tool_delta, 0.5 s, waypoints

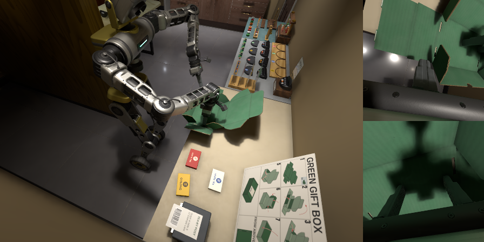R 161 740 623, 0 100 0, -36 0 -93, 75. L 138 679 849, 32 85 -41, -32 -31 -89, 0. Base. Camera 1574, 1 78 63, 100 -2 0

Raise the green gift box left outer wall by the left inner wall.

R500500507500500500499 L467448567510529506501 B500500500
